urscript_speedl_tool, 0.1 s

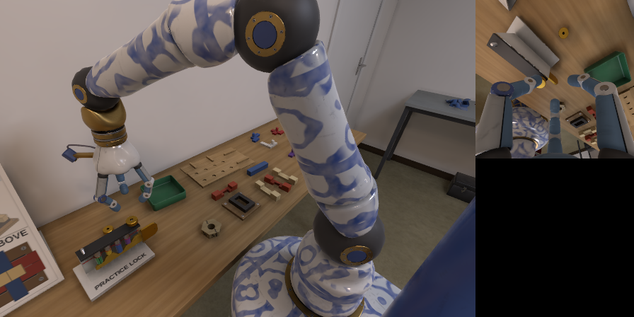R -237 384 415, 1 100 0, 44 0 90, 48, tips 0 -32 147, 28 16 146, -27 16 147. Base. Camera 529, 3 54 84, 100 -5 0

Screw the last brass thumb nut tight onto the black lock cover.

speedl(in_tool([0.038, 0.017, 0.007, 0.04, 0.03, -1.93]), a=5)
rq_move(170)
set_thumb([0.000, 0.000, 0.000])
set_index([0.000, 0.000, 0.000])
set_middle([0.000, 0.000, 0.000])
set_base([0.000, 0.000, 0.00])
